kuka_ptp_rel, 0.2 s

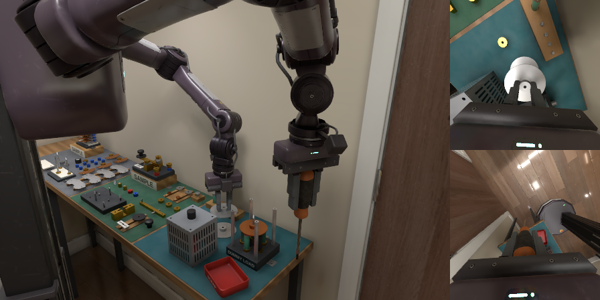R joints 115 53 -127 115 -69 7 -123, 431 -250 334, 0 0 -100, -100 -1 0, 29. L joints 66 35 -110 88 -56 -18 48, 411 163 95, 0 0 -100, 100 -7 -1, 22. Torso joints 944. Base. Camera 116 -721 647, 30 88 -36, 94 -33 -1

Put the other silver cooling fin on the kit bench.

R: PTP_REL {A1 0.08, A2 0.06, A3 0.02, A4 0.09, A5 -0.06, A6 0.02, A7 0.03}
R: GRIP(0.3)
L: PTP_REL {A1 -3.66, A2 -2.34, A3 -1.50, A4 -6.29, A5 4.85, A6 0.47, A7 -3.62}
L: GRIP(0.4)
